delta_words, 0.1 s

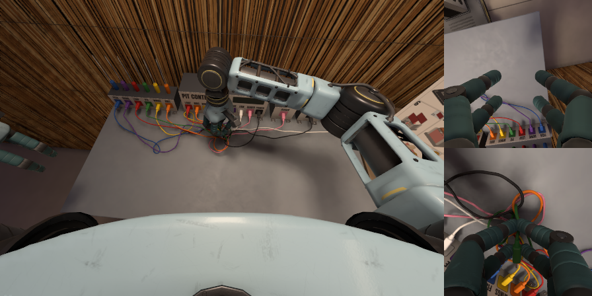R -7 459 304, 3 100 -4, -80 0 -60, 0, tips 18 -5 130, 19 4 131, -19 9 130, -19 -12 131. L -417 329 145, 0 100 0, -95 0 30, 40, tips 19 28 131, 19 -28 131, -19 -29 131, -19 28 131. Base. Head 0 63. Camera 542, 0 89 45, 100 0 0

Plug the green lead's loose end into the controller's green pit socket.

R right 3 down 7 away 23 tipaway 1 cw 23t500536470i500454447m500452449r500548450 L open 1t500500500i500500500m500500500r500500500 B500500500
